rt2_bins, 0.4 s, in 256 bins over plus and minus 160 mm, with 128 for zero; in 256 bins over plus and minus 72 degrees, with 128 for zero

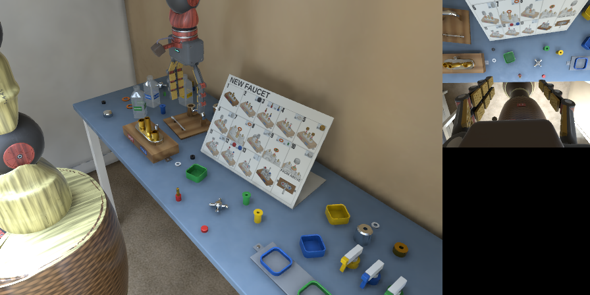R 486 21 320, -1 -1 -100, -1 -100 1, 101. Base. Camera -27 -720 809, 53 62 -59, 76 -65 0

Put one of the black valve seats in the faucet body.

0 157 168 69 128 128 127 172 128 128 128
